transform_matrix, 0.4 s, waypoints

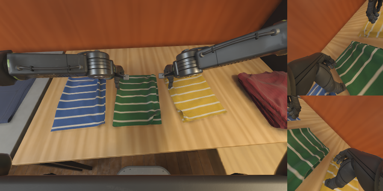R 502 -111 914, -1 0 -100, 99 11 -1, 53, tips 12 6 104, 18 72 105, 3 72 105, -11 73 102, -23 75 92. L 498 110 912, 0 0 -100, -99 12 0, 54, tips 13 -6 104, 18 -73 105, 3 -72 105, -11 -73 102, -23 -75 92. Base. Head 0 54. Camera 126 2 1328, 58 0 -81, 0 -100 0
right matrix: -0.111 0.994 -0.008 0.502 0.994 0.111 -0.005 -0.111 -0.004 -0.008 -1.000 0.914; gripper: 0.053; thumb: 0.012 0.006 0.104; index: 0.018 0.072 0.105; middle: 0.003 0.072 0.105; ring: -0.011 0.073 0.102; little: -0.023 0.075 0.092
left matrix: -0.123 -0.992 -0.005 0.498 -0.992 0.123 -0.004 0.110 0.005 0.004 -1.000 0.912; gripper: 0.054; thumb: 0.013 -0.006 0.104; index: 0.018 -0.073 0.105; middle: 0.003 -0.072 0.105; ring: -0.011 -0.073 0.102; little: -0.023 -0.075 0.092
base: 0.000 0.000 0.000
head: -0.001 0.950

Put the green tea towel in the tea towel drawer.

right matrix: -0.111 0.994 -0.008 0.503 0.994 0.111 -0.003 -0.113 -0.002 -0.008 -1.000 0.913; gripper: 0.054; thumb: 0.012 0.007 0.104
left matrix: -0.123 -0.992 -0.005 0.499 -0.992 0.123 -0.002 0.109 0.003 0.005 -1.000 0.912; index: 0.018 -0.072 0.105
base: -0.001 0.001 0.013
head: -0.002 0.949
